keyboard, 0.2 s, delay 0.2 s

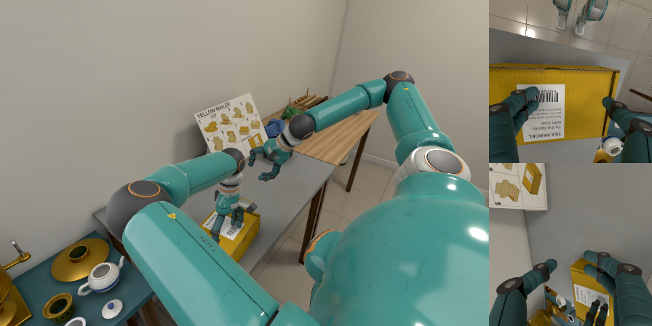R 54 484 714, -48 83 30, 70 56 -44, 39, tips 0 -29 146, 12 27 147, -12 28 146. L -44 572 507, -6 99 -12, -48 -14 -87, 96, tips 0 57 146, 12 -56 147, -12 -57 147. Base. Camera 679, 1 54 84, 100 -2 0

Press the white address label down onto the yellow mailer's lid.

L> a1 f8 s2 middle 0 1 0
